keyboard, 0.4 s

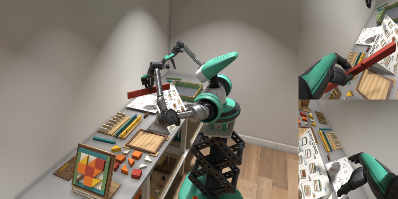R 159 680 2030, 1 100 0, -99 1 -17, 96, tips 15 -12 123, 21 106 124, 4 106 125, -13 107 122, -28 104 102. L -1 671 1564, 0 100 0, 51 0 -86, 7, tips 15 -35 124, 24 -56 126, 7 -57 125, -10 -43 56, -22 -41 51. Base. Camera 1089, 0 43 90, 100 0 0

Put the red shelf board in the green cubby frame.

L> x7 B -14 -52 0.0
